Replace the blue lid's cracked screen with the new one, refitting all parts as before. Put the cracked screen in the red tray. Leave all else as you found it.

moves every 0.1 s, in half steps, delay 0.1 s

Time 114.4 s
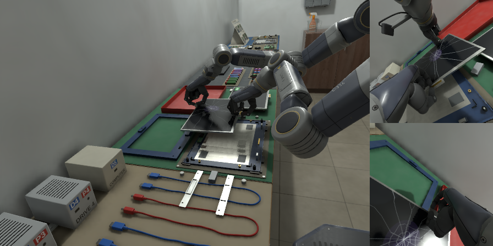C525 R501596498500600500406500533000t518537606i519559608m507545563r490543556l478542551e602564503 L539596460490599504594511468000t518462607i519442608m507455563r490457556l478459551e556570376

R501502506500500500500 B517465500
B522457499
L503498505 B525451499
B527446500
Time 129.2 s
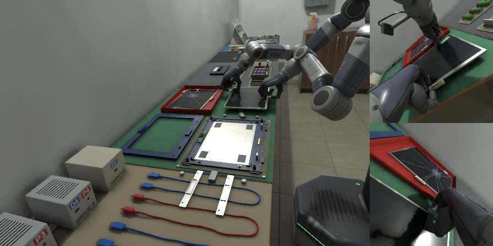C525 R549606561500600500406500533007t517531606i518562608m507543574r490540566l479539560e645572582 L586606522490599503594510467005t517467606i518438608m507457574r490460566l478461560e609581437

Rt500502501 Lt500499500
Ri500495500 Lt500498500i501505500
Rt500503500i500495500 Lt500497500i501504500
Rt500503500i500500499 Lt500497500i500504501
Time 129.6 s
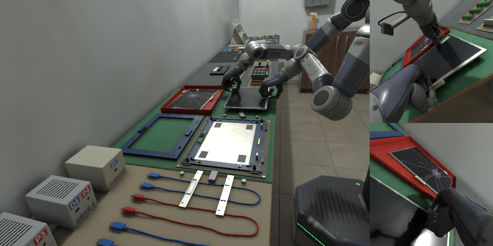C525 R549606561500600500406500533003t517533606i518558608m507543574r490540566l479539560e645572582 L586606522490599503594510467001t517466606i518442607m507457574r490460566l478461560e609581437

Rt500501500i500499499 Lt501495497i501505498m500500499l500500499
Rt502511494i503487492m500500499r500500498l500501499 Lt502482488i503516489m500500497r500499498l500500498
Rt504523485i506476483m500500497r500500497l501500497 Lt504472477i506525477r500500497l501500497
Rt505531476i508471474l501501497 Lt505469474i507527474m500500497
R502500498m500500497r500500497 L502500500t505468473i507529473m500500497r500500497l501499497
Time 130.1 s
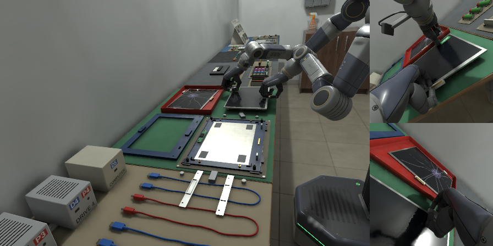C525 R549606561500600500406500533001t517534606i518557608m507544572r490540564l479539558e645572582 L586606522490599503594510467000t518464606i519444608m507457572r490460564l479461557e609581437

R502496498t505532474i508470472m500500497r500500497l501500497 L502496500m500500497r500500497
R500492498m500500497r500500497l500500498 L500490500m500500497l500500498
R500484498i508468471m500500497r500500497l500500498 L500484500m500500497r500500497l500500498
R505476495t505529474m500500497r500500497l500500498 L505478495
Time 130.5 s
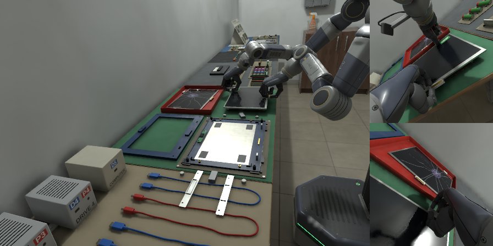C525 R549605561500600500406500533000t517537606i518559609m507544569r490540561l479539555e645572582 L586605522491600503594510467000t517462607i519442608m507456568r490460560l479460555e608581437

R512474488 L511474486i508531472m500500497r500499497l500499498
R512478488500502500500i508467470m500500497r500501498l500501498 L511478486
R507488493 L506488491500502502500
R500494498 Li508531471m500499498r499499499l500499498
